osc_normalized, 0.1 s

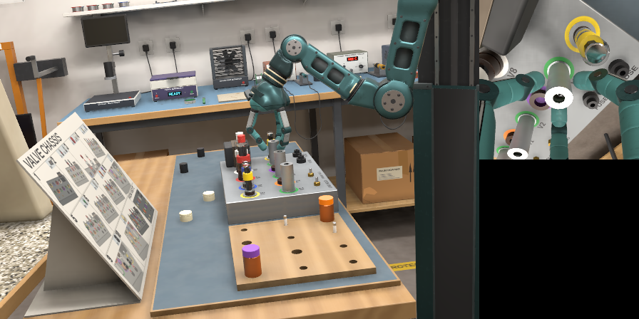R 289 -302 112, 0 0 -100, -77 64 0, 35, tips 0 -26 152, 22 13 152, -22 13 152. Base. Camera 1274 640 452, -65 -71 -26, -71 69 -10

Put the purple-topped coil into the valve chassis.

[0.017, 0.013, 0.079, 0.000, 0.000, 0.014, 0.45, 0.000, 0.000, 0.000, 0.006, 0.005, 0.001, 0.000, 0.000, 0.000, 0.000, 0.000, 0.000]
